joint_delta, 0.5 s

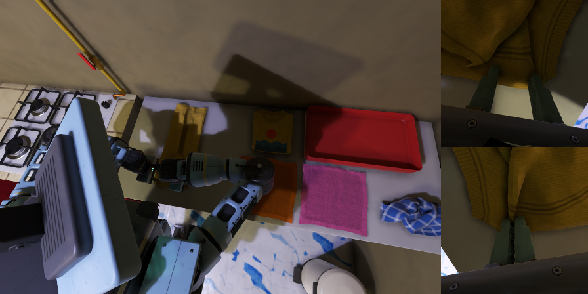R joints 102 34 -96 132 69 -87 11, 329 -106 17, 1 1 -100, 100 -3 1, 4. L joints 104 20 -96 121 73 -88 11, 340 29 25, 0 0 -100, -100 4 0, 38. Torso joints 384. Base. Camera 197 -385 898, 33 16 -93, 16 -98 -11

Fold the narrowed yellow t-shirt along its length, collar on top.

R499500499499499501500502 L497500497498495503499500 B500500500
